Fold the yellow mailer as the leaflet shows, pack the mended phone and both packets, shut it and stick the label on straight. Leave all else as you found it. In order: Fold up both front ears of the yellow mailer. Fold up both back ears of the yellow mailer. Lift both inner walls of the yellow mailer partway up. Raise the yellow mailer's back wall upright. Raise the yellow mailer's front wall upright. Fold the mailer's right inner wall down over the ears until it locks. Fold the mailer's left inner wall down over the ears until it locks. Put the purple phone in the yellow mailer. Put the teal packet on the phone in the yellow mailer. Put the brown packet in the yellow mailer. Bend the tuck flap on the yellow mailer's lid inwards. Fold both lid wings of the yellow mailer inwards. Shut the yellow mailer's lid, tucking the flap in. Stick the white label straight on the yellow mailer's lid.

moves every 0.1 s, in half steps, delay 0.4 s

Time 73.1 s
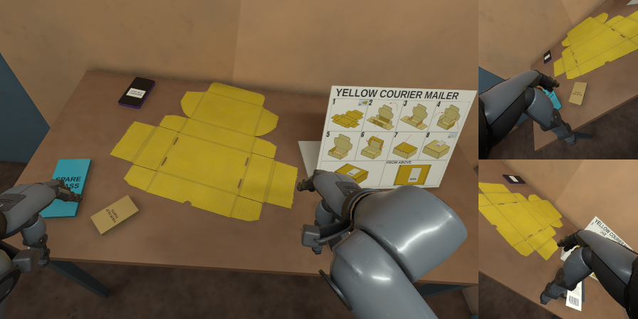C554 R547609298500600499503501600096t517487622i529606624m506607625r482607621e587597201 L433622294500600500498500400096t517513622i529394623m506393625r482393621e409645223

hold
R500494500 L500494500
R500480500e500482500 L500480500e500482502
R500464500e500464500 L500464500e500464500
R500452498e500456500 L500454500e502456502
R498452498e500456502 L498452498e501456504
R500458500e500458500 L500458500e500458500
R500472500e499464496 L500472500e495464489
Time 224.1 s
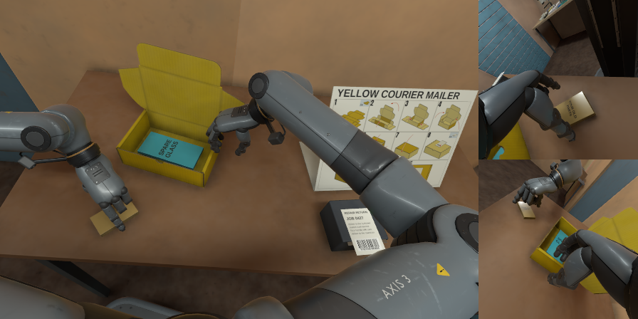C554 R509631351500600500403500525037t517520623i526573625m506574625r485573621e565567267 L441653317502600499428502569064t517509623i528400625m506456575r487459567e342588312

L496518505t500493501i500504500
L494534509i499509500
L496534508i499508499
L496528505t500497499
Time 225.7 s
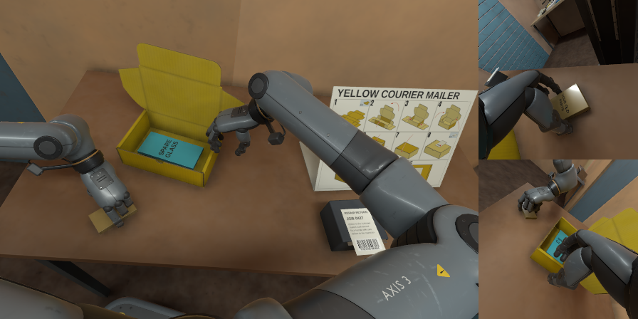C554 R509631351500600500403500525037t517520623i526573625m506574625r485573621e565567267 L440661319501600500428501569042t517497624i526421625m506456571r487459563e343591311

Lt501487499i499511498m500500497r500499498
Lt502486499i499512498r500499498
Lm500499498
hold
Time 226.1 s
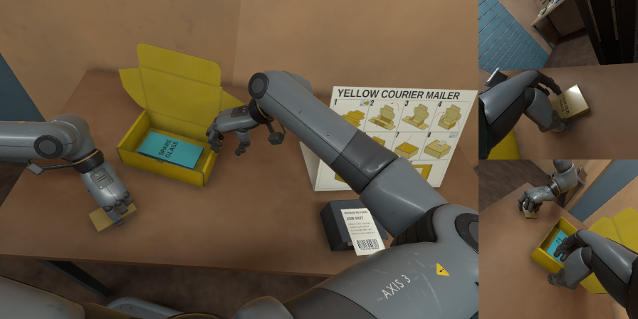C554 R509631351500600500403500525037t517520623i526573625m506574625r485573621e565567267 L440661319501600499428501569035t516491624i526423625m506456567r487459559e343591311

Lr500499499
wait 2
L499496498
L499492498
L500486500
L500478500
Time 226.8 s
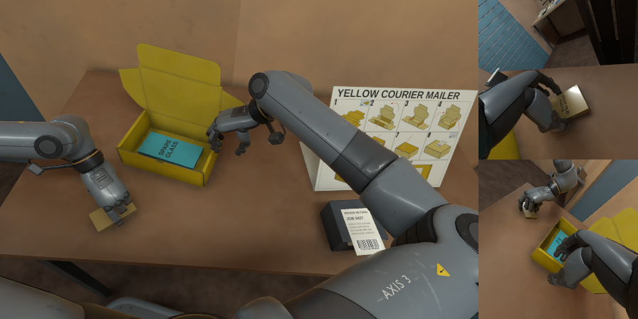C554 R509631351500600500403500525037t517520623i526573625m506574625r485573621e565567267 L440661319501600499428502569035t516491624i526424625m506455563r486457556e343591311

L500468500
L500462500
L500460500
L500466500
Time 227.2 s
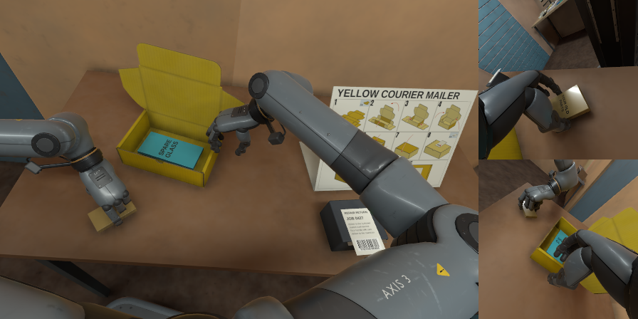C554 R509631351500600500403500525037t517520623i526573625m506574625r485573621e565567267 L440659319502600499428502569035t516491623i526424625m506455563r486457556e343590311

L502478499
hold
hold
hold
